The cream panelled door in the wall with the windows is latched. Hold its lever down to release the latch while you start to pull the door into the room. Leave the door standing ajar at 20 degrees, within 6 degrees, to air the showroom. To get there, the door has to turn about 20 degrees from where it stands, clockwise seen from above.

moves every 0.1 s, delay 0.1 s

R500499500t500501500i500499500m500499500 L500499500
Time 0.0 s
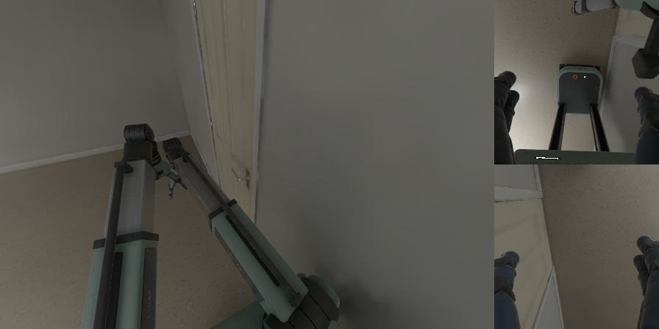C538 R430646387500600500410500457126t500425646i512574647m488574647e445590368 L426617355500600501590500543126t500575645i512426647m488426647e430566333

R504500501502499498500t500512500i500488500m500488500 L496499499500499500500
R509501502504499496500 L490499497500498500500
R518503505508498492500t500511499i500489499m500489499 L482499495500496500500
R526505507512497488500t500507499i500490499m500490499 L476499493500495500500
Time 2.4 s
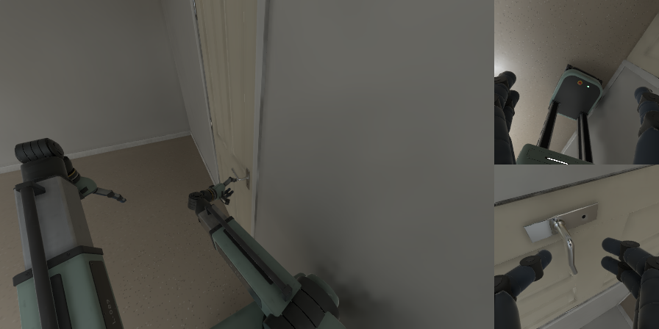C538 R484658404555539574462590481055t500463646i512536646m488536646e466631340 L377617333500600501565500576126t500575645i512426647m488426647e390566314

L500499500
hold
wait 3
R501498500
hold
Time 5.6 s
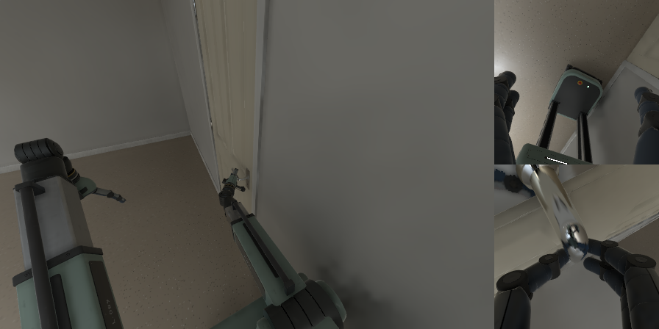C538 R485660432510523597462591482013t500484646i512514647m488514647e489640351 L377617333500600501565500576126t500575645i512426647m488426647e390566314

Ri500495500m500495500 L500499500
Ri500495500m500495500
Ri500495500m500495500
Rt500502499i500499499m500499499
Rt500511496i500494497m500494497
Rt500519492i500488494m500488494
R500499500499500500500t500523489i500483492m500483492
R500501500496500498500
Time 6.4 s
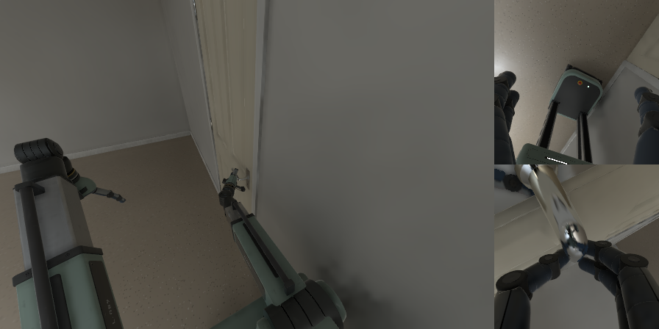C538 R485661432510523597462591482007t500485645i512508646m488509646e489640351 L377617333500600501565500576126t500575645i512426647m488426647e390566314

R500504500491500496500
R500507500485501493500m500483492
R500510499481501491500
R501511499478500489500
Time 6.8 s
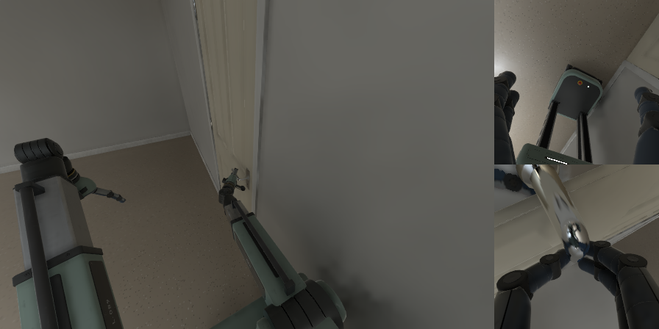C538 R484662432511532594466590473006t500485645i512508646m488509646e488636353 L377617333500600501565500576126t500575645i512426647m488426647e390566314

R501512498477500489500
R501511497476500489500
R501512497476500489500
R501510496478500489500
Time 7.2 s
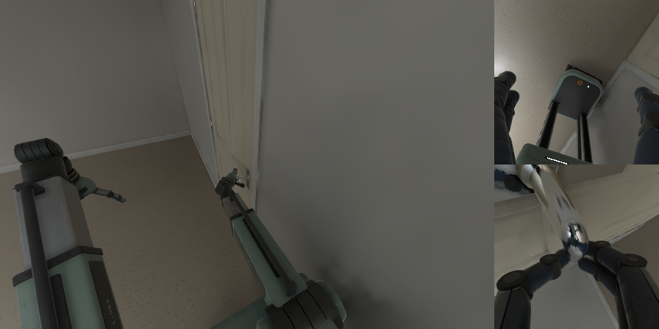C538 R485666432516552584476584452006t500485645i512507646m488509646e485630359 L377617333500600501565500576126t500575645i512426647m488426647e390566314

R501510496480500490500
R501507496484500492500
R499506495488500494500
R493503494492501496500
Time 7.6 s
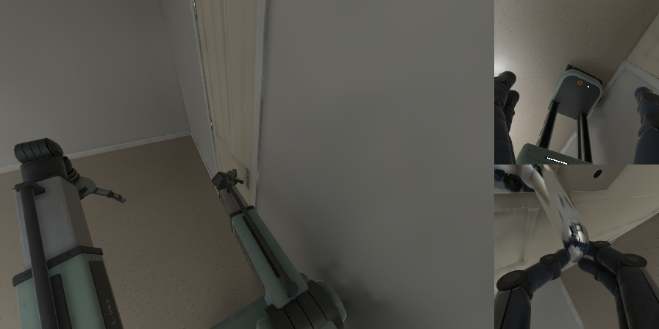C538 R485669430522567571484574435006t500485645i512507646m488509646e482626365 L377617333500600501565500576126t500575645i512426647m488426647e390566314

R485502493496503498500
R474500490498505499500
R464500487500507500500 L500499500
R454499485501508500500
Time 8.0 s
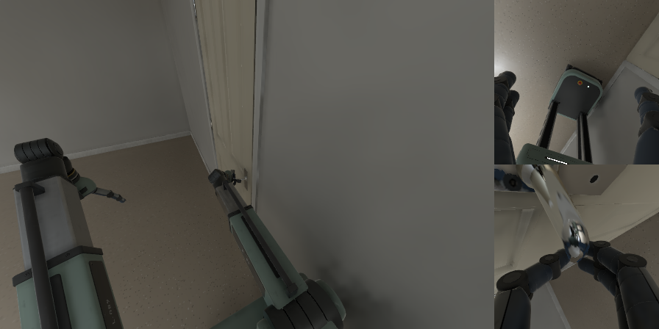C538 R482670429525570567484571432006t500485645i512507646m488508646e478625365 L376617333500600501565500576126t500575645i512426647m488426647e390566314

R447499484503510501500 L500499500
R441497485508510502500
R437494487514511504500
R436492489519511505500
